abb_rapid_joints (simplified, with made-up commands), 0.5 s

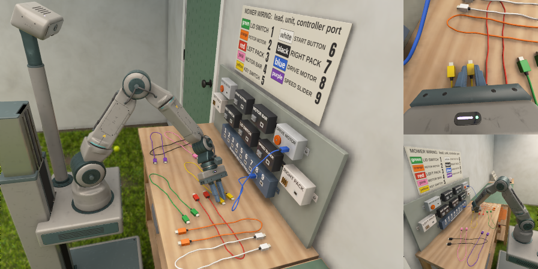R joints -14 28 -24 115 -54 35 112, 552 -180 837, 20 -64 -75, -95 -30 1, 17. Torso joints 374. Base. Camera 197 -908 1562, 29 83 -48, 95 -29 7
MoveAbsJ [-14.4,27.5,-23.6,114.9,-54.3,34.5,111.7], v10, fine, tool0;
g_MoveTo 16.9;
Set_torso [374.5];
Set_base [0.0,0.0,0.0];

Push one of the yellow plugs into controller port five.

MoveAbsJ [-13.4,14.8,-21.7,119.9,-49.6,38.5,99.9], v150, fine, tool0;
g_MoveTo 0.0;
